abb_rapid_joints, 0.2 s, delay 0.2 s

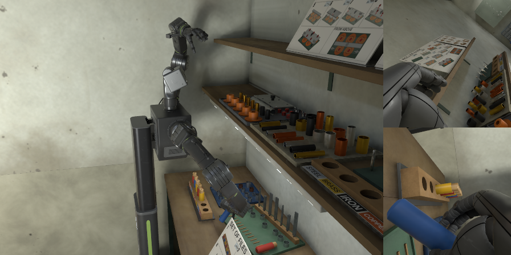R joints 52 79 -110 106 -17 43 2, 284 -240 902, 39 52 -76, -54 79 27, 25, tips 13 21 105, 20 58 105, 6 58 105, -9 34 48, -18 34 44. L joints 157 21 -63 81 124 -65 25, 180 -84 1701, 30 -53 -80, -18 79 -59, 81, tips 13 10 103, 18 -89 104, 3 -90 105, -11 -90 102, -24 -88 86. Torso joints 851. Base. Camera -227 -1563 1816, 23 92 -32, 97 -25 -2
T_ROB_R: MoveAbsJ [52.5,79.1,-109.5,105.9,-17.0,43.3,2.4], vmax, fine, tool0;
T_ROB_R: g_MoveTo 24.5;
T_ROB_R: Set_thumb [12.8,20.8,104.5];
T_ROB_R: Set_index [19.9,58.2,105.0];
T_ROB_R: Set_middle [5.5,57.6,104.8];
T_ROB_R: Set_ring [-8.5,34.1,48.3];
T_ROB_R: Set_little [-18.0,34.2,43.9];
T_ROB_L: MoveAbsJ [156.5,21.3,-62.5,80.8,124.3,-64.7,24.7], vmax, fine, tool0;
T_ROB_L: g_MoveTo 80.6;
T_ROB_L: Set_thumb [12.6,10.3,103.3];
T_ROB_L: Set_index [17.7,-89.0,104.3];
T_ROB_L: Set_middle [3.3,-89.5,105.3];
T_ROB_L: Set_ring [-10.5,-90.1,102.1];
T_ROB_L: Set_little [-23.7,-87.9,85.7];
Set_torso [850.6];
Set_base [0.0,0.0,0.0];

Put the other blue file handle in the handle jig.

T_ROB_R: MoveAbsJ [42.1,79.7,-106.0,120.4,-8.9,35.0,-26.7], vmax, fine, tool0;
T_ROB_R: g_MoveTo 9.7;
T_ROB_R: Set_thumb [14.6,38.6,99.5];
T_ROB_R: Set_index [18.8,49.4,102.9];
T_ROB_R: Set_middle [5.1,48.8,101.9];
T_ROB_R: Set_ring [-8.5,35.1,47.3];
T_ROB_R: Set_little [-18.0,35.2,42.9];
T_ROB_L: MoveAbsJ [156.5,21.2,-62.6,80.8,124.3,-64.7,24.7], vmax, fine, tool0;
Set_base [0.1,0.0,0.0];
